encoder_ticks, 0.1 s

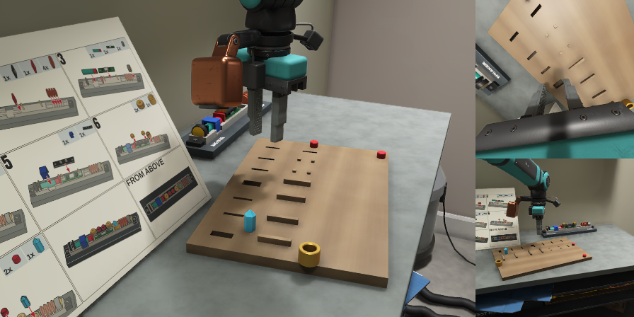R joints 17 3 108 0 69 -104, 638 -180 95, 0 -1 -100, -100 6 0, 33. Camera 218 395 358, 58 -71 -40, -77 -64 1
2244,2076,3278,2046,2832,869,33

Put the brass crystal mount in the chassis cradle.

2198,1986,3382,2045,2822,879,33
